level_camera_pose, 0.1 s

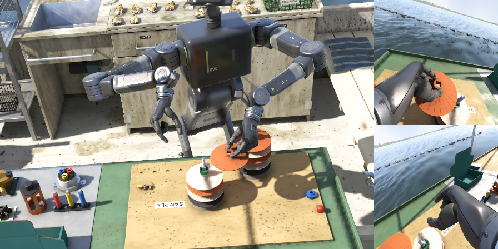R -144 1187 1384, 47 67 -58, -78 0 -63, 30, tips 16 16 124, 15 78 126, 7 43 74, -10 40 66, -22 39 60. L 57 1270 1374, -71 66 -24, -33 0 94, 13, tips 16 -28 125, 15 -66 126, 7 -45 63, -10 -42 56, -22 -42 51. Base. Camera 1538, -5 64 77, 100 8 0
R464797596547567442422500437030t500500500i500500500m500500500r500500500l500500500 L514818593429566476467500594013t500500500i500500500m500500500r500500500l500500500 B500500500

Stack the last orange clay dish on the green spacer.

Rr500500499l500501500 L501815595430566472463500593000t501484496i502515496m500500501
